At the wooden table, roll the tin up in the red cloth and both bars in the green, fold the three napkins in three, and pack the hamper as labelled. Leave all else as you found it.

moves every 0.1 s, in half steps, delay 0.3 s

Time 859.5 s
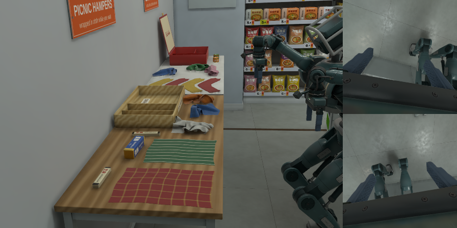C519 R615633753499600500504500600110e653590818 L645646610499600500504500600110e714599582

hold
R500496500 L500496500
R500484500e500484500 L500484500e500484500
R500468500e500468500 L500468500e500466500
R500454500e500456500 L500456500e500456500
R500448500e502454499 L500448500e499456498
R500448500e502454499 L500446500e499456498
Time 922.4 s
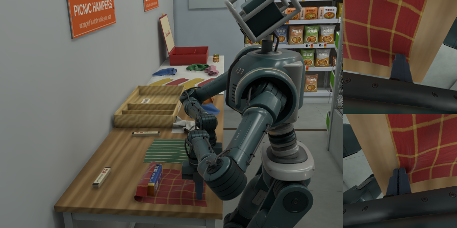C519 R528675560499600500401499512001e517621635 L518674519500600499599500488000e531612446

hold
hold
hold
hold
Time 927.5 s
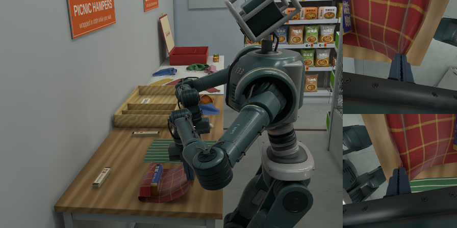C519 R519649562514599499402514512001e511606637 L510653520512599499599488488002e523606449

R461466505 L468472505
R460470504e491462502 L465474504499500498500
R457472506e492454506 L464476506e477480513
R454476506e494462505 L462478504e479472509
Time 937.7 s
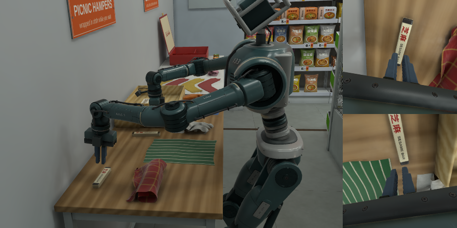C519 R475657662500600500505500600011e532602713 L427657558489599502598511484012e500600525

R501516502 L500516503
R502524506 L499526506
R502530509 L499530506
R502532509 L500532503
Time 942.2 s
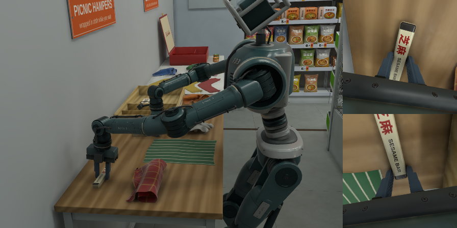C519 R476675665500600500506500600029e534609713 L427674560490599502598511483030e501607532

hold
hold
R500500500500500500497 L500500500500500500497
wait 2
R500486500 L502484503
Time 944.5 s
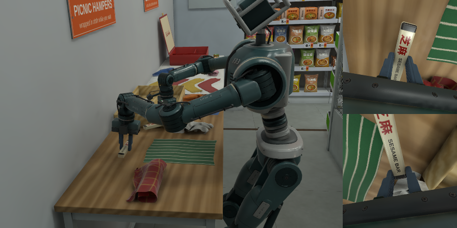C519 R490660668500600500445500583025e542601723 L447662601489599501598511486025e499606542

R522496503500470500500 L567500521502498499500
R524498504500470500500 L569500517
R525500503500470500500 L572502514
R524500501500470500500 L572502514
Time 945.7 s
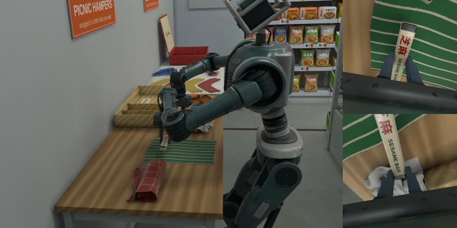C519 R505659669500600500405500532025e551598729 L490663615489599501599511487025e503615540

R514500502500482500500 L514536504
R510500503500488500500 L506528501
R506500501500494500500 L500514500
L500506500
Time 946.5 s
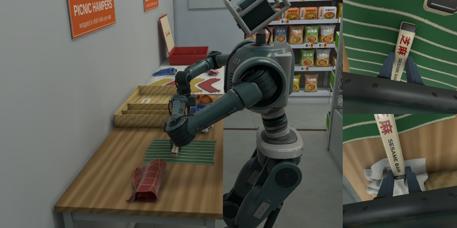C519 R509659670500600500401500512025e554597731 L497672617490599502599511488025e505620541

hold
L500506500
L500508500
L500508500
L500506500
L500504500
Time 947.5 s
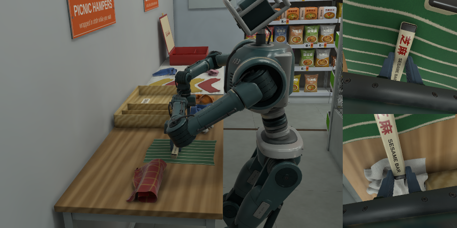C519 R509659670500600500401500512025e554597731 L497674617490599501599511488025e505621541

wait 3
L500500500500500500511
hold
hold
L500500500
hold
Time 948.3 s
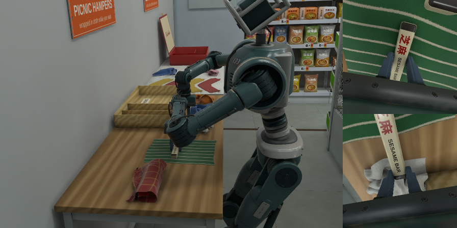C519 R509659670500600500401500512025e554597731 L497674617490599501599510488036e505621541

hold
R501500489 L500488500
R501500476 L499474498
R500500462 L494462492
R501502453 L487458487499500498500
R500506449 L472464481498500497500
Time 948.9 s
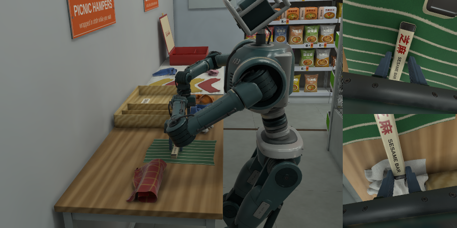C519 R509659666500600500401500512025e552598730 L497670616490599502599511488036e505620541

R500508449 L463478476499500496500
R499510450 L455490472499500496500
R499510450 L455496472499500496500
R499510450 L455498472499500496500
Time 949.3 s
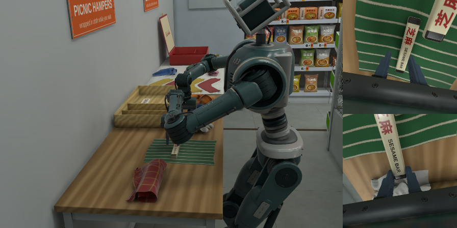C519 R509660657500600500401500512025e544601724 L492664613491600501599509488036e503616538

R499510450 L454498470498500494500
R499512450 L454498470498500494500
R498516453 L455498472501500494500
R500522464 L460498475499500496500
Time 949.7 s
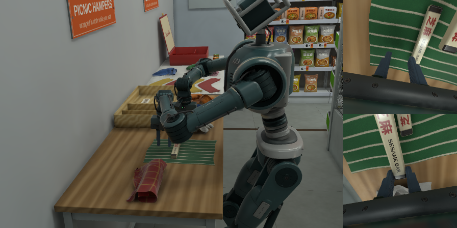C519 R509663646500600500401500513025e537605717 L483664607495600500599505488036e503613534

R500526477 L464498477499500496500
R500524487 L473498485
R499518496 L480500488
R500510500 L489500493
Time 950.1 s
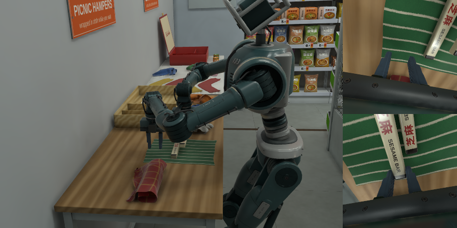C519 R509667639500600500401500512025e532609711 L474663601499600500599501488036e502611532

hold
R500500500
hold
hold
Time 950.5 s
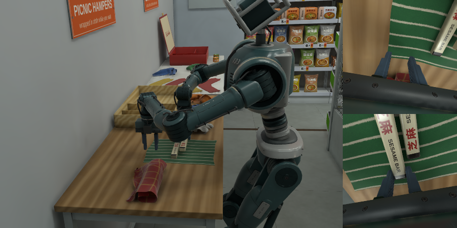C519 R509670638500600500401500512025e533610710 L472663600500600500599500488036e502611531

R500502500
R499504498
R497508500
R497510500
R497512500
R498510497
R499510498
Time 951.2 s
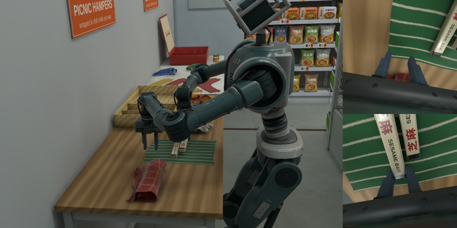C519 R509671638500600500401500512025e533611710 L472663600500600500599500488036e502611531

R499510498e497496500
R500510500
R498508501
R500508500
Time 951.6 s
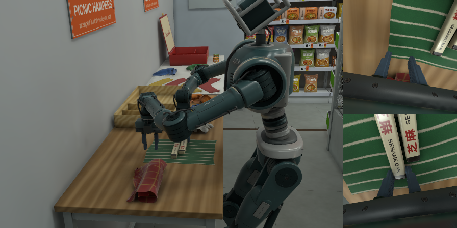C519 R508673638500600500401500512025e532611709 L472663600500600500599500488036e502611531

hold
R500500500
hold
hold
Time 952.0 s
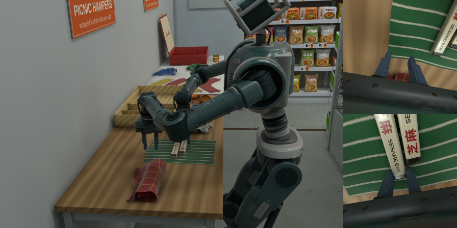C519 R508675638500600500401500512025e532611709 L472663600500600500599500488036e502611531

hold
hold
hold
R500500500500500500510
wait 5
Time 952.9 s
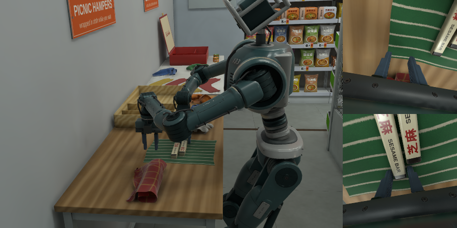C519 R508675638500600500401500512035e532611709 L472663600500600500599500488036e502611531

R498488501 L501502502
R497474502 L500504503
R488462504 L499508506
R478460507 L499510506
R463472509 L501510507
R452486510 L499510506
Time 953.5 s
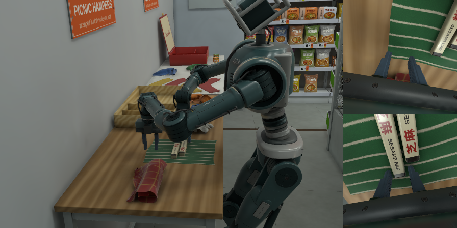C519 R507670638500600500401500512035e532609710 L472664600500600500599500488036e502611532

R443496509 L499510506
R442498510 L498510504
R442500510 L501512504
R443500509 L501512504
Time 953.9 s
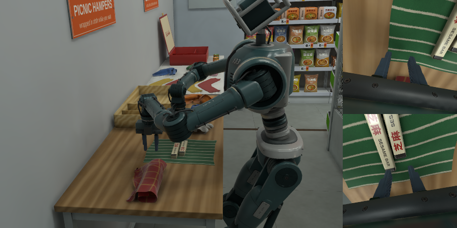C519 R499666640500600500401500512035e530607709 L472666601500600500599500488036e502612533

R443500509 L500512503
R446502509 L500510500
R455512508 L500510500
R467520506 L500510500
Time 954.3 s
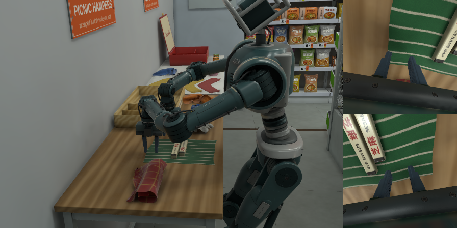C519 R488666642500600500401500512035e527606706 L472668602500600500599500488036e503613534

R482522504 L500508500
R494520502
R500512500 L500502500
hold
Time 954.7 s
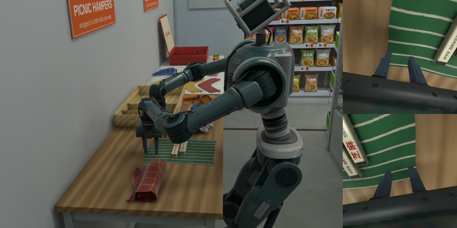C519 R479669643500600500401500512035e525607703 L471670602500600500599500488036e503614534

L500500500
hold
R500502500 L500500500
R498508501 L498506501
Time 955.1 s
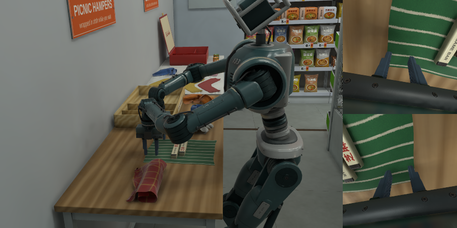C519 R479671643500600500401500512035e525607703 L472671602500600500599500488036e503614534

R497514502 L497514500
R495518504 L498520501
R494518502 L497518500
R496512501 L500512500
hold
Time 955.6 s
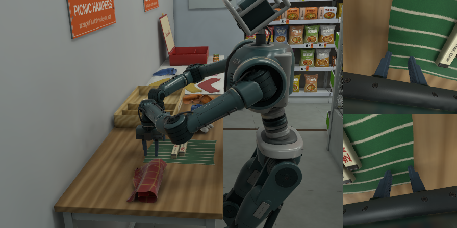C519 R478673644500600500401500512035e526608702 L471673602500600500599500488036e503615535

L500500500
hold
hold
hold
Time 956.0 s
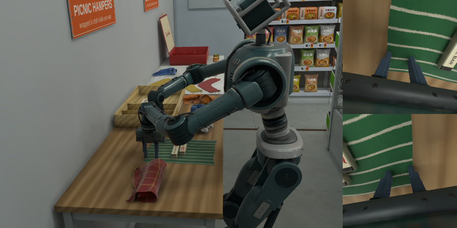C519 R478675644500600500401500512035e526609702 L471675602500600500599500488036e504616535

R500500500
R500504500 L500504500
R500506500 L500506500
R500508500 L500508500
R500508500 L500508500
R500510500 L500510500500500500497
L500510500500500500490
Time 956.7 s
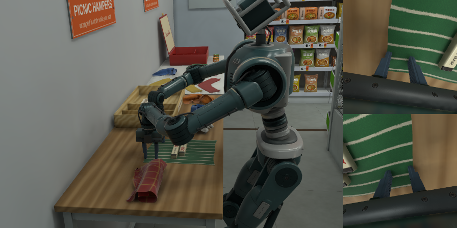C519 R478675644500600500401500512035e526609702 L471675602500600500599500488036e504616535

hold
L499510498500500500509
hold
hold
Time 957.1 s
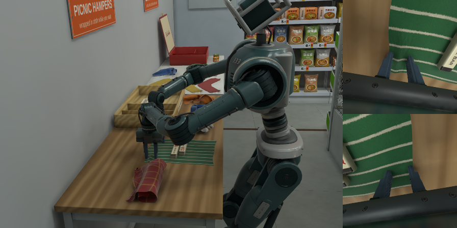C519 R478675644500600500401500512035e526609702 L471675602499600500599500487027e504616535

hold
hold
R500508500499500498490 L500510500500500500490
R500508500499500498490 L500508500500500500490
R501508502499500498490 L502508499500500500490
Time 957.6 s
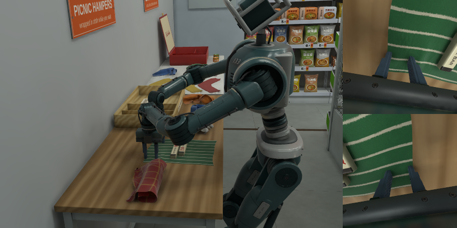C519 R478675644500600500401500512035e526609702 L471675602499600500599501487035e504616535

R503508500500500500490 L500508497500500500490
R503508500502500499490 L499508498500500500490
R503508500500500497492 L499506498500500500492
R501508502499500498495 L499506498500500500493
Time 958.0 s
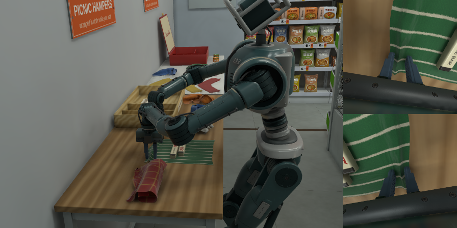C519 R477675644499600500401499512016e526609702 L471675602500600500599500487016e504616535

L499508498
R504508502500500497495 L500508497497498500495
hold
L502508499499500498500
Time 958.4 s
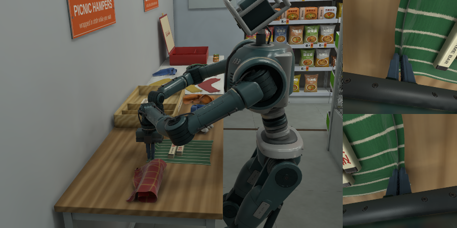C519 R477675644499600500401499512002e526609702 L471675602499600501599501487006e504616535

R503508500500500500500
hold
hold
hold
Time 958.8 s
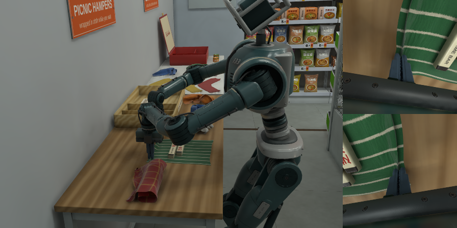C519 R477675644500600500401500512002e526609702 L471675602499600500599501487002e504616535

R503510500
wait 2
R504502502 L503498498
R506492501500500497500 L506490498
R507478499 L506476498
R509468498 L507466499
R512464499 L509464498
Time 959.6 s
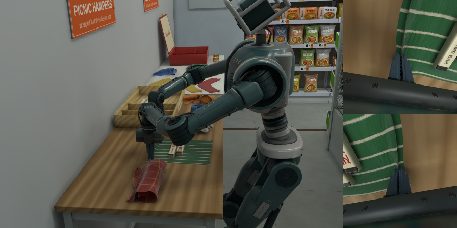C519 R478675644500600500401500512002e526609702 L471675602500600500599500487002e504616535

R513466500500500497500 L514468499
R516468498 L518468496
R519470498 L520468497
R523472497 L523472497
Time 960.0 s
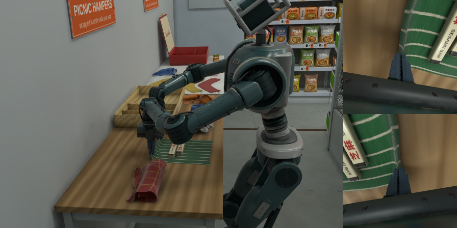C519 R480669644500600500401500512002e526607704 L473668602500600500599500488002e503614533

R526474497 L526476497
R529478498 L529478495
R530482496 L532480495
R532486495 L533486494
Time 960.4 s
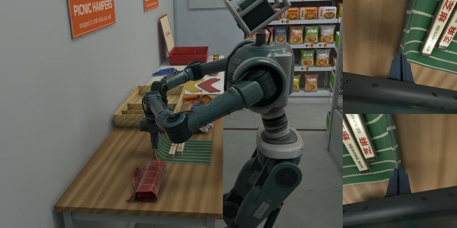C519 R484662643501600500401501512002e527605706 L478662601500600500599500488002e503612531

R533488497 L535490496
R536492497 L536494497
R538496496 L538496496
R538502496 L536500494
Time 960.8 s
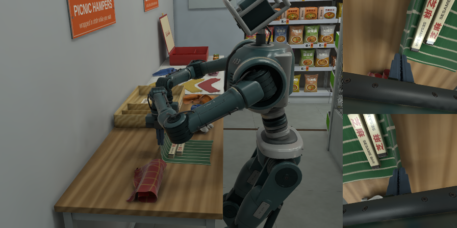C519 R490659642501600500401501512002e528604708 L484658600500600500599500487002e504612528

R535506496 L536506494
R533510497 L535512496
R533514497 L535516496
R530520496 L530520496
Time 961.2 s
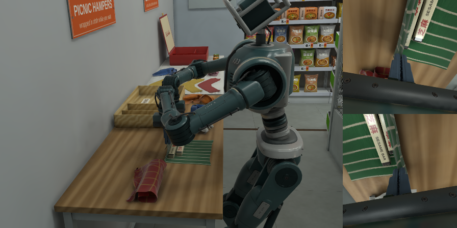C519 R498658641501600500401501512002e530605710 L492657600500600500599500487002e505614526

R528524496e507506505 L528524496
R523526497 L523528497
R519528498 L520530497502500499500
R517530499 L516530498
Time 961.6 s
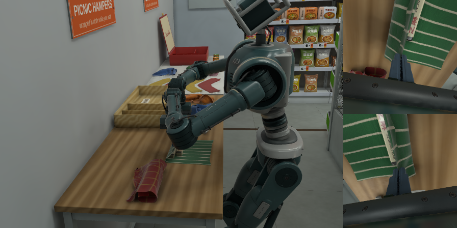C519 R504661641501600500401501512002e532607711 L499661599500600500599500487002e507617525

R513526500 L512526499
R507520499 L507520499
R504514499 L504516499
R502508499
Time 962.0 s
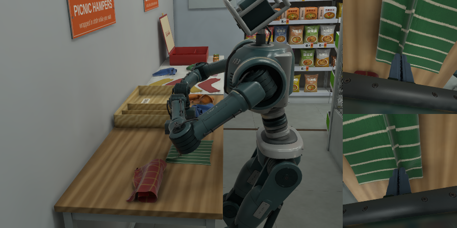C519 R509668640501600500401501512002e533609712 L503668598500600500599500487002e509620524

hold
hold
hold
R500500500500500500538 L500500500500500500538
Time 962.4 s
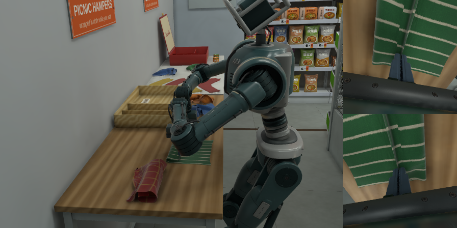C519 R509670640501600500401501512002e534610712 L503670598500600500599500487002e509621524

hold
hold
hold
hold
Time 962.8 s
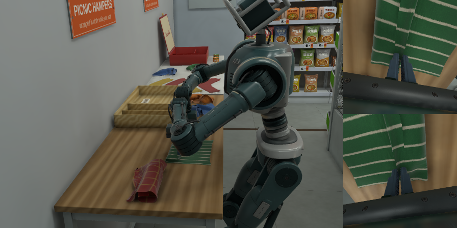C519 R509670640501600500401501512015e534610712 L503670598500600500599500488016e509620524

hold
hold
hold
hold
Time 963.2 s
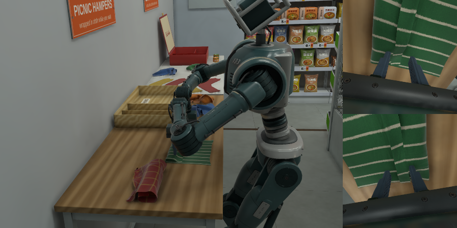C519 R509670640501600500401501512040e534610712 L503670598500600500599500488040e509620524

hold
R507500499 L507500499
R517500499 L514500499
R526500497 L525500496
R530500496 L529500495
R535500496 L533502494
R535502496 L533502494
R535502496 L533500494e502500496
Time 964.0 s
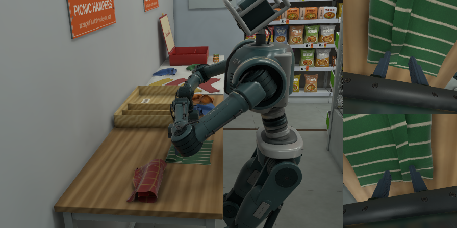C519 R513670640501600500401501512040e535611712 L507670598500600500599500487040e510621523

R533500497 L532500495
R533498494 L532500495
R533498494 L533500494
R533500494 L533498494
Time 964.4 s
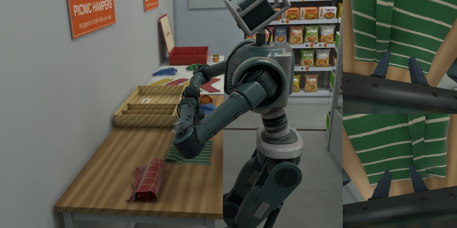C519 R520670639501600500401501512040e536612713 L514670597500600500599500488040e511622522

R533500494 L533498494
R533498494 L533500494
R533500494 L531500494
R529504495 L526504495
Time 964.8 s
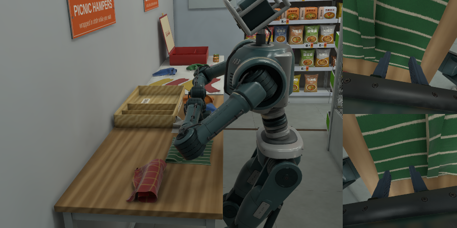C519 R527670638501600500401501512040e537614713 L521670595500600500599500487040e512624521

R522508495 L522510495
R515510496 L515512496
R508512497 L508510497
hold
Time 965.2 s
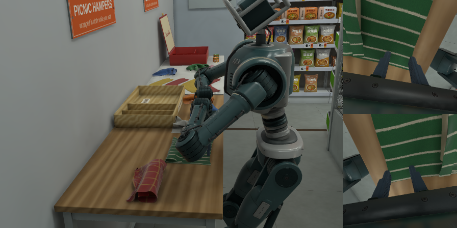C519 R534670636501600500401501512040e538616712 L527670594500600500599500487040e514626521

hold
hold
R498504501500500500496 L498504501500500500496
R496508501 L497510500
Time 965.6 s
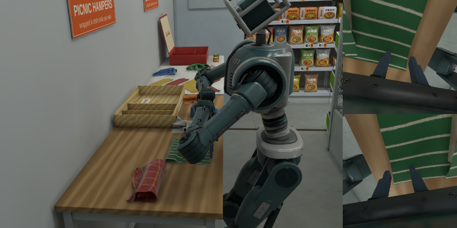C519 R535672636501600500401501512040e538617711 L528672594500600500599500487040e514626521

R496510501 L497512500
R497510500 L496510498
L497506500
hold
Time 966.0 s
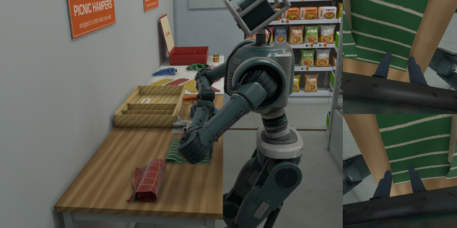C519 R534673636501600500401501512036e538617712 L528673594500600500599500487036e515626520

hold
hold
R500502500
R500504500 L500502500
R500506500 L500504500
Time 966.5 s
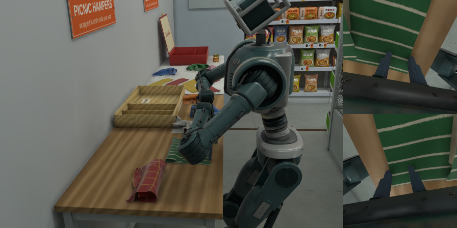C519 R534674636501600500401501512036e538618712 L528674594500600500599500487036e515627520

R500506500 L500506500
R500506500 L500506500
R500506500 L500506500
L500506500
